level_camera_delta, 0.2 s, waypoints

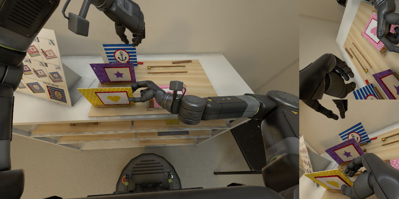R -68 314 241, -94 34 -5, -5 0 100, 26, tips 15 26 124, 24 67 125, 6 68 125, -10 41 66, -21 40 59. L -67 175 372, -18 82 54, -98 -16 -9, 9, tips 15 -35 124, 21 -59 126, 4 -59 125, -12 -60 122, -28 -62 109. Base. Head -3 47. Camera 1270, 1 82 57, 100 -1 0

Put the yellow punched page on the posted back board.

R477500499500500500499t500500500i500499500m500499500r500500500l500500500 L500500500500500500501t500500500i500501499m500500500r500500500l500500500
